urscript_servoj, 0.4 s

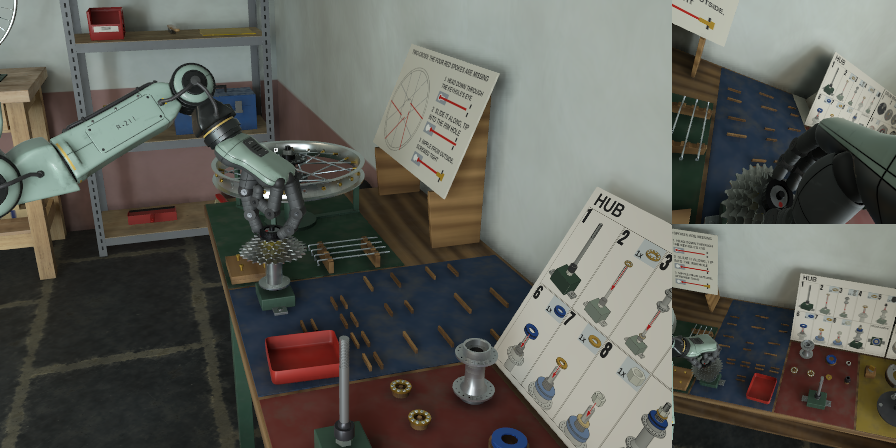R joints -26 -10 122 -29 -88 49, 465 89 146, 0 0 -100, 88 -48 0, 33, tips 19 29 149, 31 81 150, 7 81 150, -14 52 67. Torso joints 801. Base. Camera 402 -979 586, 15 91 -38, 99 -16 -1
servoj([-0.4542, -0.1750, 2.1206, -0.5149, -1.5386, 0.8591])
rq_move(183)
set_thumb([0.019, 0.029, 0.149])
set_index([0.031, 0.081, 0.150])
set_middle([0.007, 0.081, 0.150])
set_ring([-0.014, 0.052, 0.067])
set_torso([0.801])
set_base([0.000, 0.000, 0.0000])

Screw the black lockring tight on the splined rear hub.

servoj([-0.5410, -0.0181, 1.9585, -0.6839, -1.8877, 1.3466])
rq_move(217)
set_thumb([0.025, 0.048, 0.144])
set_index([0.029, 0.073, 0.148])
set_middle([0.007, 0.072, 0.147])
set_base([0.000, 0.000, 0.0001])
